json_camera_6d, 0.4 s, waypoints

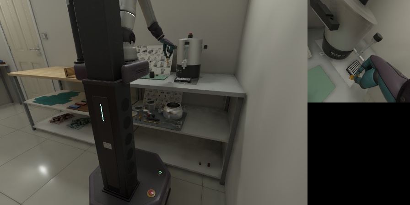R 110 -349 1087, 1 93 37, 100 0 -3, 0, tips 15 37 124, 16 54 125, 6 45 63, -10 42 56, -22 42 50. Base. Camera 1044, -2 -93 -37
{"arm": {"position": [0.110, -0.349, 1.087], "rotation": [0.023, -0.372, 0.928, 1.000, -0.002, -0.025], "gripper": 0.000, "thumb": [0.015, 0.037, 0.124], "index": [0.016, 0.054, 0.125], "middle": [0.006, 0.045, 0.063], "ring": [-0.010, 0.042, 0.056], "little": [-0.022, 0.042, 0.050]}, "base": [0.000, 0.000, 0.000]}

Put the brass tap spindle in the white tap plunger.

{"arm": {"position": [0.206, -0.377, 1.023], "rotation": [0.023, -0.360, 0.932, 1.000, 0.002, -0.024], "gripper": 0.000, "thumb": [0.016, 0.044, 0.121], "index": [0.017, 0.045, 0.122], "middle": [0.006, 0.044, 0.063], "ring": [-0.010, 0.042, 0.056], "little": [-0.022, 0.042, 0.051]}, "base": [0.000, 0.000, 0.000]}
